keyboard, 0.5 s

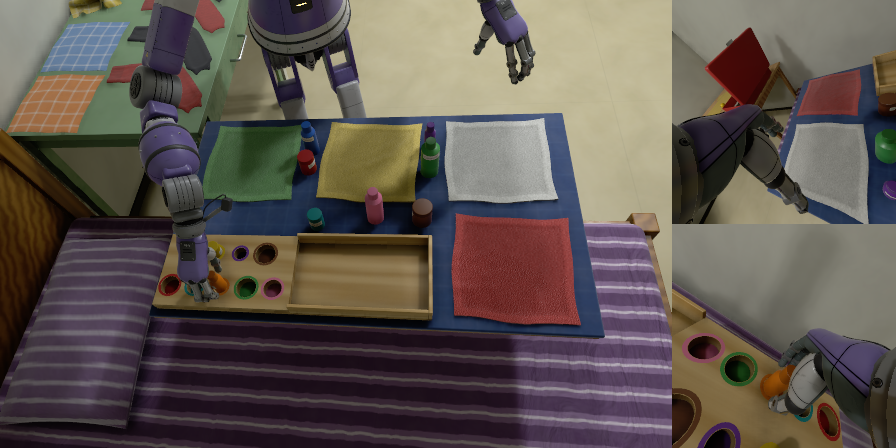R -401 932 429, 2 100 -1, -10 -1 -100, 48, tips 15 15 124, 24 78 125, 7 78 125, -10 40 63. L 249 750 822, 0 100 0, -57 0 82, 96, tips 15 12 123, 21 -106 124, 4 -106 125, -13 -107 122. Base. Camera 992, -12 85 51, 99 13 0

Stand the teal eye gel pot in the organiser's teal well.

R> r6 x1 ring 0 0 1
